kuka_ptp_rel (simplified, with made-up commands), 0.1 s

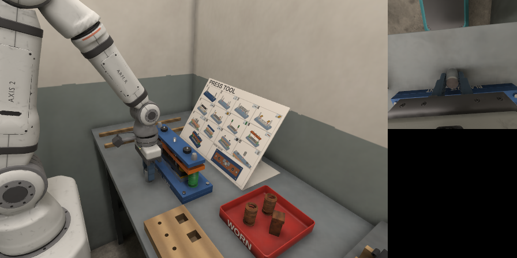R joints -8 10 139 0 31 7, 385 45 26, 0 0 -100, -1 100 0, 27. Torso joints 410. Base. Camera 187 -529 490, 48 76 -44, 85 -52 4

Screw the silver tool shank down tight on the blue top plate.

PTP_REL {A1 0.01, A2 -1.23, A3 -0.47, A4 0.01, A5 1.71, A6 -3.52}
GRIP(0.0)
